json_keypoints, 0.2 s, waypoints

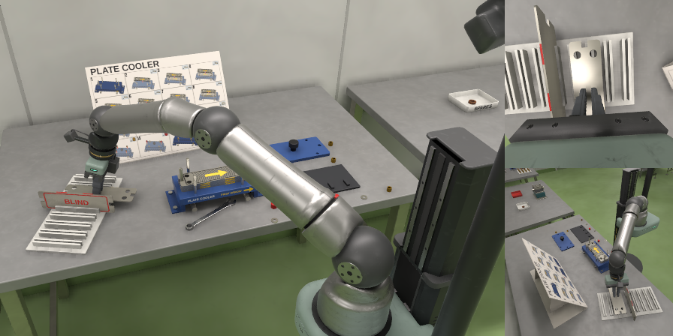R 510 -583 39, 23 -10 -97, -40 -92 0, 9. Camera 461 558 856, -27 -77 -57, -95 32 2
{"arm": {"points": [482.3, -570.9, 155.2, 515.9, -569.4, 39.1, 504.5, -595.9, 39.0]}}

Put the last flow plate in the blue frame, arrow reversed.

{"arm": {"points": [480.3, -572.4, 154.6, 513.0, -569.3, 38.2, 501.5, -596.5, 38.0]}}
